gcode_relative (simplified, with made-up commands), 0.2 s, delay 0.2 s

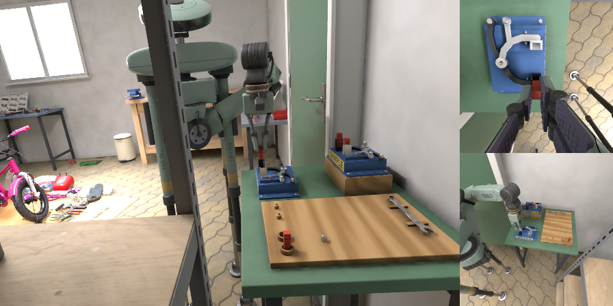R 420 208 948, 0 0 -100, -14 -99 0, 11. Base. Camera 1189 61 1177, -95 7 -31, 10 99 -9

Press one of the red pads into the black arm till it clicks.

G91 G1 X0.0 Y0.0 Z-5.0 A0.0 B0.0 C0.0 S0.0
